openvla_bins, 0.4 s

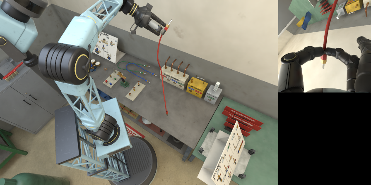R 132 -327 844, 83 43 35, -9 -53 85, 1, tips 0 -14 159, 30 95 176, 0 11 161, -30 95 176. Base. Camera 1344, -15 -53 -84

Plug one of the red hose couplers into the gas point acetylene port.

124 121 132 131 130 130 0 128 128 128 128 128 128 128 128 128 128 128 128 128 128 128
